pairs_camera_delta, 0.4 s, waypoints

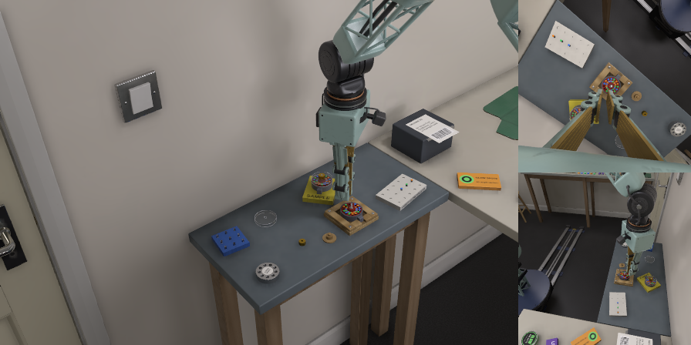R 198 38 1460, 7 80 60, -39 57 -72, 12. Camera 990, -7 -80 -60

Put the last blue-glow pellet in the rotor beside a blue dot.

position x=+104 y=-43 z=+27 rotation rx=+0.0 ry=-2.0 rz=-1.3
